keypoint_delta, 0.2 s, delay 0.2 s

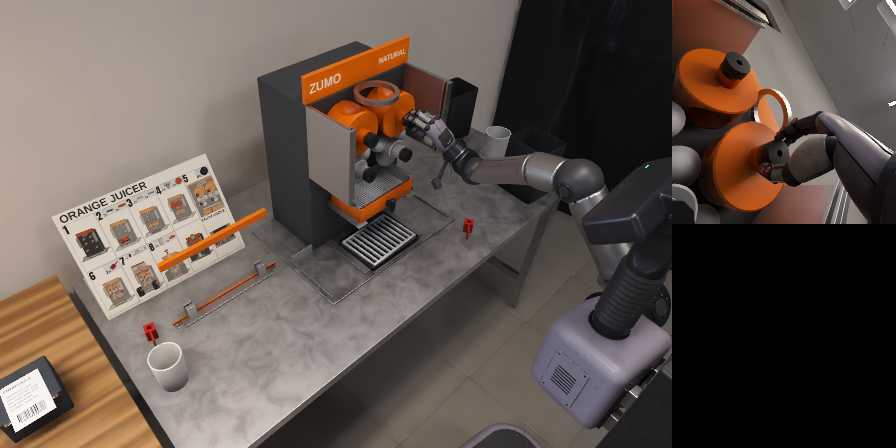R 189 648 1090, -66 0 75, -31 -91 -27, 32, tips 14 14 105, 20 59 105, 5 59 105, -9 34 55. Base. Camera 1775, 0 68 74, 100 0 0

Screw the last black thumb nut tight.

R500499500495484496506518505t500523495i499488497m499488496r500500497 B500500500
